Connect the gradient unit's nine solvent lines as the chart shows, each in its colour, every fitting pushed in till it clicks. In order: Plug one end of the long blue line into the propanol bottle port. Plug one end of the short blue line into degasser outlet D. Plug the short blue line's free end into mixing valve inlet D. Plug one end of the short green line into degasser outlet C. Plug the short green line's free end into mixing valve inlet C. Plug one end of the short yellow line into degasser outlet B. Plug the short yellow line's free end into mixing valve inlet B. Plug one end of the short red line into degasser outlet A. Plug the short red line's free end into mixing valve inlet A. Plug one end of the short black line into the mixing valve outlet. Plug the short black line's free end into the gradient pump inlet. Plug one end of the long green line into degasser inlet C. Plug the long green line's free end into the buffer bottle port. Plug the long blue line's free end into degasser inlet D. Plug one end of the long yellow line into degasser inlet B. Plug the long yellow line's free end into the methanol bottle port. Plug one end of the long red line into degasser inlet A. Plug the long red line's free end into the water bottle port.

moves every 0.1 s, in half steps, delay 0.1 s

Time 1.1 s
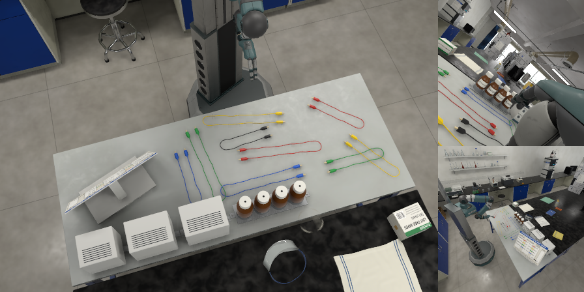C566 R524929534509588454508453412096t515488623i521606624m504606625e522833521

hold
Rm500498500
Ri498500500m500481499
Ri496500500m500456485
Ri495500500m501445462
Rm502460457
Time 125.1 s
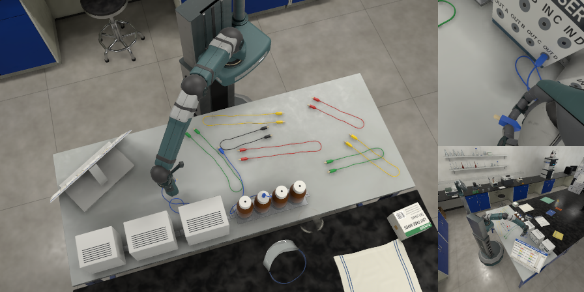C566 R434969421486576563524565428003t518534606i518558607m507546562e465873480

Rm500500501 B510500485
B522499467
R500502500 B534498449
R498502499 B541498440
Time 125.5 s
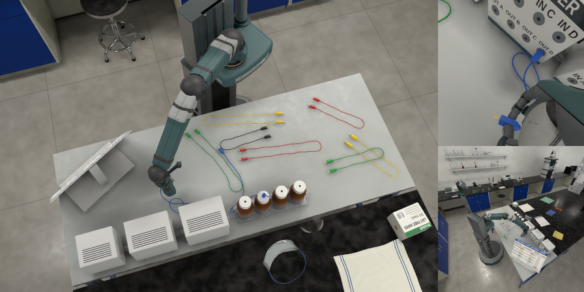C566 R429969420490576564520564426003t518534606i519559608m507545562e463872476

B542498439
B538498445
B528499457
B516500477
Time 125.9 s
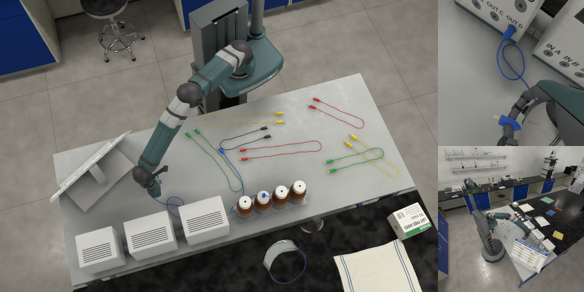C566 R416969420500576565507565424003t518534606i519559608m507546562e459873470

R502498502
R502498500
hold
hold
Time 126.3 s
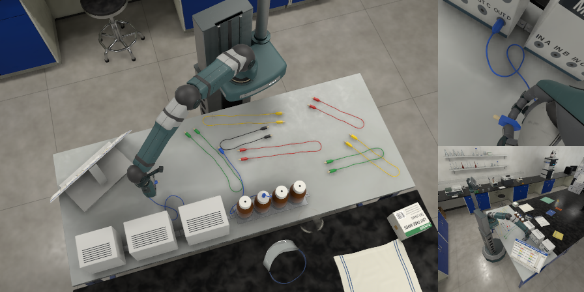C566 R414969420502576565505564424003t518534606i519559608m507546562e459873469

hold
hold
R487502491494518506500
R473504480487536511500
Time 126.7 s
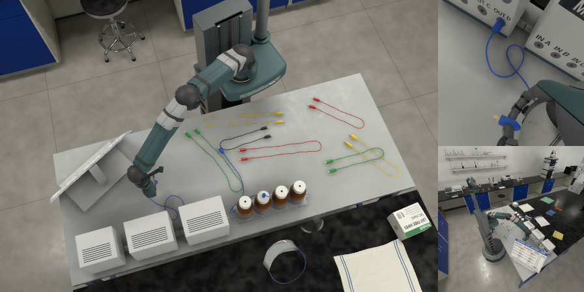C566 R414969419502576565506565424003t518534606i519559608m507546562e459873469

R464506475483548515500
R460508471479552517500t502511494i501490494
R458508469477556516500t503513493i502488493
R458508467475556514500t503515491i502486491
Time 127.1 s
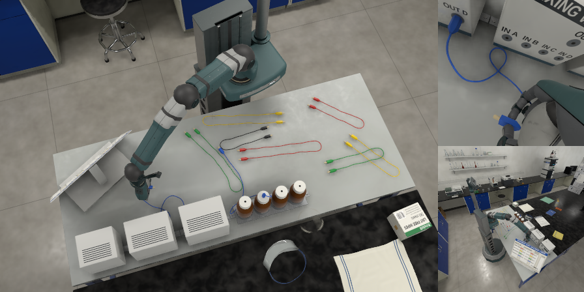C566 R407971413514585551470553421003t518534606i519559608m507546562e457873471

R460506465471556512500t503517490i502484490
R463506463469556512500t503520488i500482488
R465506463467556510500i502482488
R467508461465554508500
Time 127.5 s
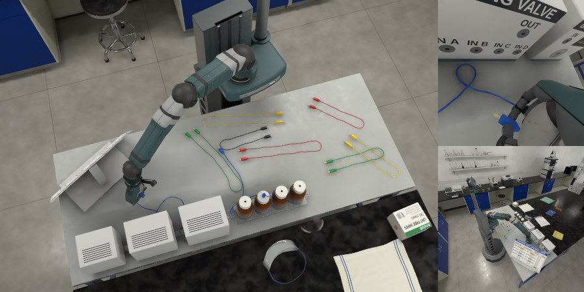C566 R400973406523593529440537429003t519534606i518558607m507546562e456873471

R471508460464554505500
R475508456462552503500
R479508454458550501500
R485508453456546501500
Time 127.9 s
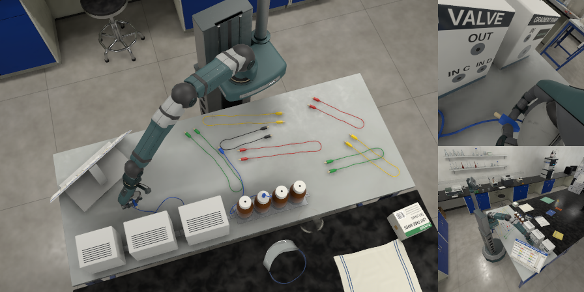C566 R393975395524597491413518454003t519534606i518558607m507546562e456874471

R495506456458540499500
R503504458464534495500
R507502458476522494500t502518489i504484490
R509502459488510493500t501514492i503487492m500500499
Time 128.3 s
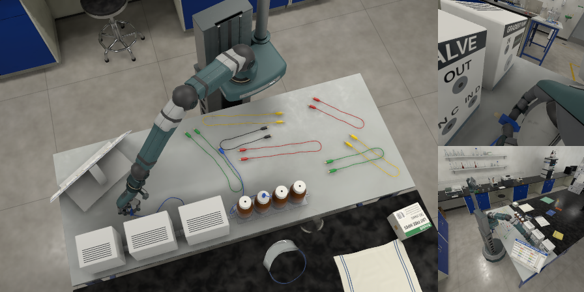C566 R392975386520590462404510474003t520534606i518558607m507546562e457876470

R508500473t501510495i502491495
Rt500509496i501492496
hold
Rm500500501
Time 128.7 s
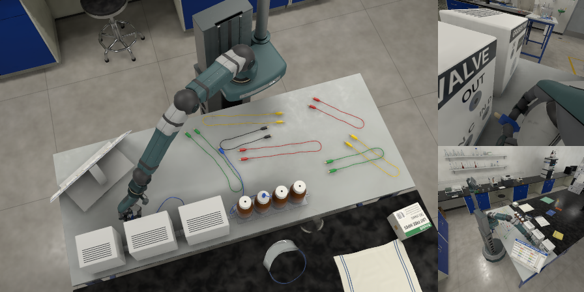C566 R393976380521588457403512477003t519534606i518558607m507546562e458879468

Ri502492495
R500500498497494508500
R500500496497486518500
R500498494498482522500
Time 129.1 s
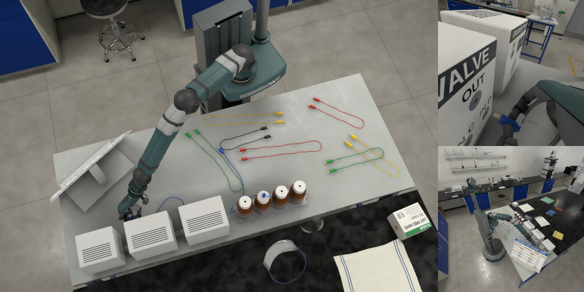C566 R393976379519588456404508475003t519534606i519559607m507546562e458878468

R500498494498482522500
R500498494498484524500
R502500496498484522500
R502500496499490514500
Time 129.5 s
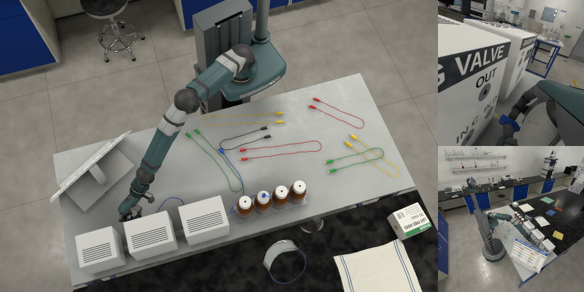C566 R393975378509590457408492462003t519534606i519559607m507546562e458878468

R502500498
hold
hold
R500500498503506490500
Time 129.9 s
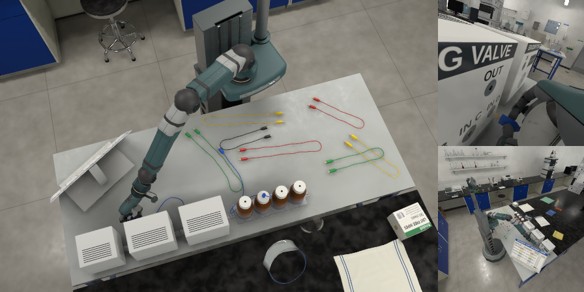C566 R393975378507590457409488460003t519534606i519559607m507546562e458878468

R500498496503510482500
R502498494503508484500
R503500492
R503500492502500496500
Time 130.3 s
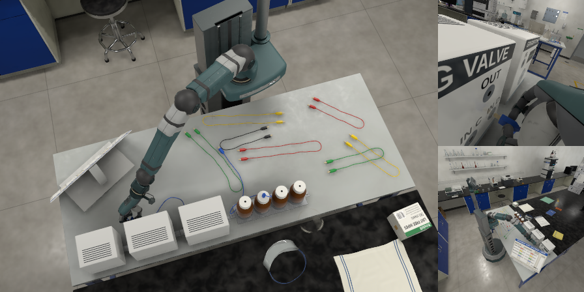C566 R393975377513590458407497464003t519534606i519559607m507546562e458879467

R503500492
hold
hold
Rt502511494i502490494
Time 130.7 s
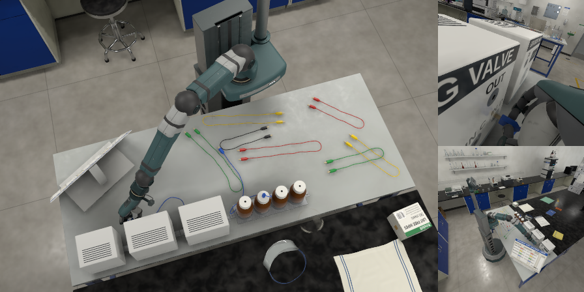C566 R394975376514590459407499464003t518534606i519559607m507546562e459880467

Rt502513493i502488493
R502500498t502516491i502485491
R504500494498500500500t502518489i501483489
R505498490496502500500t503520488i502482488
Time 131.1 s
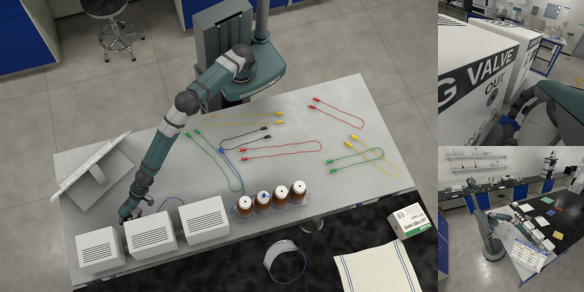C566 R394975376514590459407499464003t518534606i519559607m507546562e459880467

R505500488496502498500
R505500488498504494500
R505498488503504492500
R505498488502502494500
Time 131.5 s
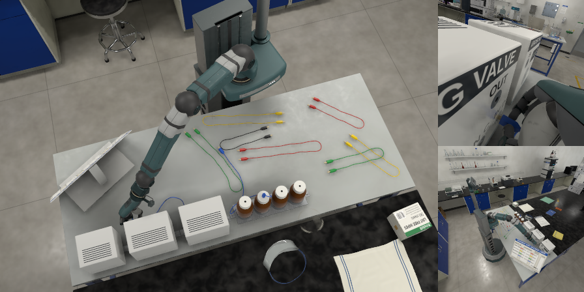C566 R394975375515589457406500466003t518535606i518559607m507546562e459881466

R505498486502502494500
R505498486502502494500
R505498484500502496500
R507498482500500498500t503519488
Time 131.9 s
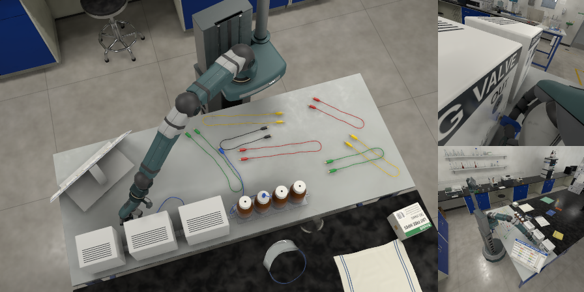C566 R395975374519589459405506469003t517535606i518559607m507546562e459882466

R505498488
hold
R505500488
hold
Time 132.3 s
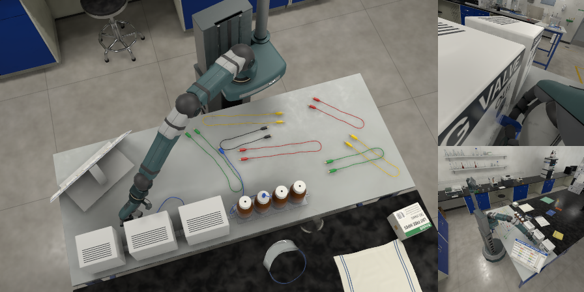C566 R395975373520589458405507470002t516535606i518559607m507546562e459883466

hold
R502500494500500500500
R500500500
R498500502
R500500502
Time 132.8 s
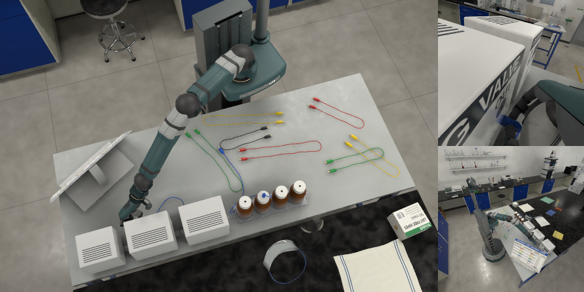C566 R395975373520589458405507470002t516535606i518559607m507546562e459883466

hold
R502500498500500500500t503515492i503486492
R500500500t501505498i501495498
Rt500499500i500501500
Rt500496501i500503500
R502502498t500495501i500505500
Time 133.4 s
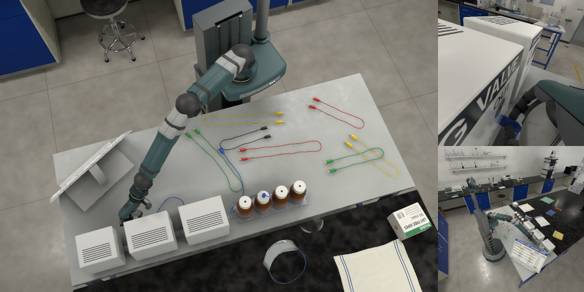C566 R395975373520589458405507470003t516534606i518560607m507546562e459883466

hold
Rt500498499
Ri499501500m500499505
Rt501499499m500498507
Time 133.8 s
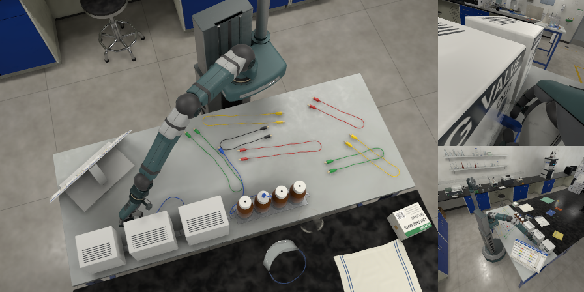C566 R395975373520589458405507470011t516529607i518564608m507545563e459883466

Rm500498507
Rm500500506
Rm500500505
hold
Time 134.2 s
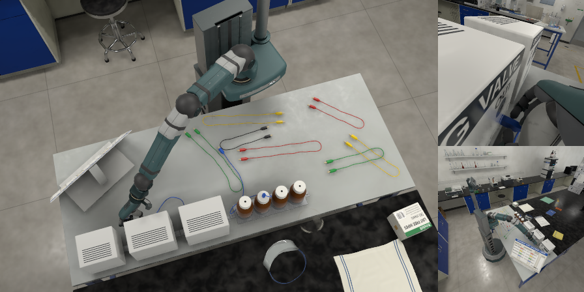C566 R395975373520589458405507470011t517529606i518565607m507544572e459883466

R500496502t501498500i500502500
R495480510
R495460520500502500500
R506444532
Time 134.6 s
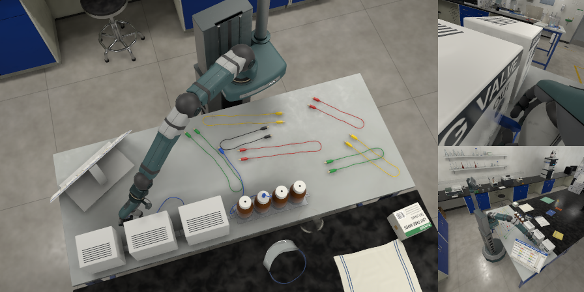C566 R394973374519589458405507470013t517527606i518566608m507543574e459879467

R525442546502498502500
R552458552504494502500
R574476555504492502500
R588492553504490502500
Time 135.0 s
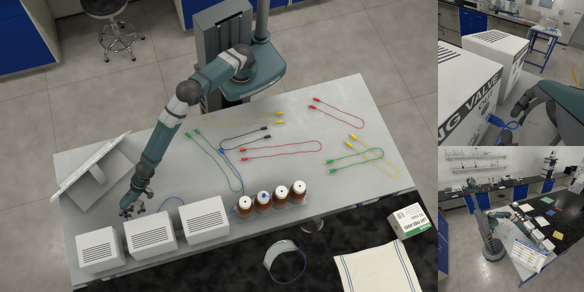C566 R401963384519589459405506469014t518527606i518567608m507543574e464860472

R593500551506488502500
R595508549506486502500
R595510545504486502500
R595514543504486502500
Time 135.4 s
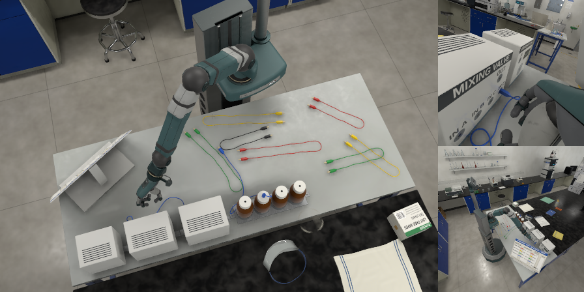C566 R417963394520591463408504462014t518527606i518567608m507543574e469851475

R595516543504486502500
R595516541504484502500
R595516541504484502500
R591518539504484502500
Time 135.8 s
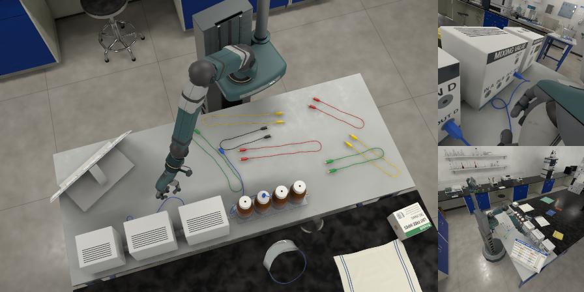C566 R439966405521592467412503452014t518527606i518567608m507543574e477842477

R582518532504486500500
R553512518502492500500
hold
hold
